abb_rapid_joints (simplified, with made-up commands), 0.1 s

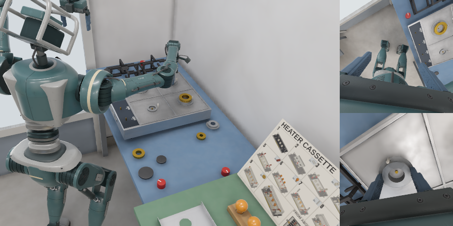R joints 83 43 -78 53 -98 92 76, 588 -395 112, 0 0 -100, -92 -40 0, 61. L joints 151 12 -109 80 -32 100 -118, 352 22 462, 0 0 -100, 0 -100 0, 110. Torso joints 342. Base. Camera -885 -709 1066, 77 16 -62, 25 -97 6
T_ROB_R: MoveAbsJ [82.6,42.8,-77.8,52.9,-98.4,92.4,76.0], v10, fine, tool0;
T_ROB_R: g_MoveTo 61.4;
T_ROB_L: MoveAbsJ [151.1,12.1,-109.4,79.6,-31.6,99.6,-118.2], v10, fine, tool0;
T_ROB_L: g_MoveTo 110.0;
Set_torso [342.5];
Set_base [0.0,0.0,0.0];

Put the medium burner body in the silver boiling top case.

T_ROB_R: MoveAbsJ [82.5,42.9,-77.8,53.1,-98.4,92.3,76.1], v20, fine, tool0;
T_ROB_R: g_MoveTo 74.2;
Set_base [0.0,-0.1,0.0];
